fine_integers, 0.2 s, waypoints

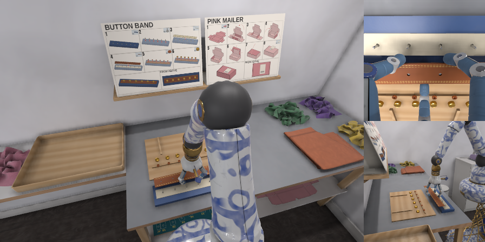R 430 -20 54, 2 -1 -100, 51 86 1, 66, tips 0 -43 147, 38 21 147, -31 18 148. Base. Head -15 41. Camera 21 129 769, 73 -19 -66, -26 -97 0
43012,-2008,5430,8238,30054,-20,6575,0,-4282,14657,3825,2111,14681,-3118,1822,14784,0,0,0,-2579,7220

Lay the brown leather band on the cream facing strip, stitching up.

41131,-1938,5518,8258,30145,-60,5076,0,-4225,14650,3721,2156,14674,-2694,1580,14704,17,-2,5,-2576,7223
